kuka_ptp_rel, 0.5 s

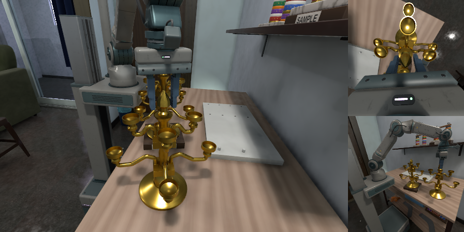R joints 55 39 -7 71 5 70 3, 375 -523 287, 1 1 -100, -91 -41 -1, 40. Torso joints 577. Base. Camera 439 -885 439, -9 89 -45, 99 12 3

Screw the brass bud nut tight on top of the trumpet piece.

PTP_REL {A1 6.78, A2 0.43, A3 11.94, A4 -0.84, A5 -8.42, A6 0.66, A7 -53.16}
